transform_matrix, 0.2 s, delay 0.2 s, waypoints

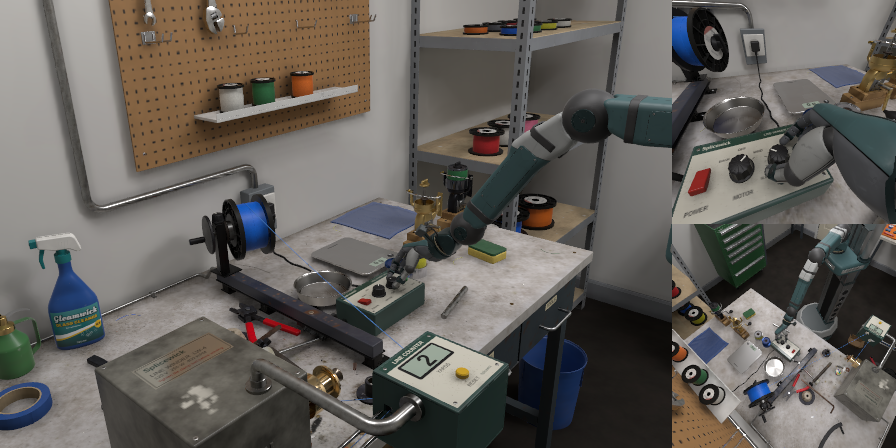R 650 450 877, 2 63 -78, 99 -13 -7, 22, tips 15 21 124, 16 72 125, 6 43 72. Base. Camera -544 971 1546, 88 -28 -37, -32 -95 -3
matrix: 0.147 0.989 0.025 0.650 0.768 -0.130 0.627 0.450 0.623 -0.073 -0.779 0.877; gripper: 0.022; thumb: 0.015 0.021 0.124; index: 0.016 0.072 0.125; middle: 0.006 0.043 0.072
base: 0.000 0.000 0.000

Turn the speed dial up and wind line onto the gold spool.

matrix: -0.081 0.991 -0.108 0.650 0.927 0.114 0.358 0.451 0.367 -0.071 -0.927 0.878; gripper: 0.021; index: 0.016 0.071 0.125; middle: 0.006 0.043 0.074
base: 0.000 0.000 -0.001
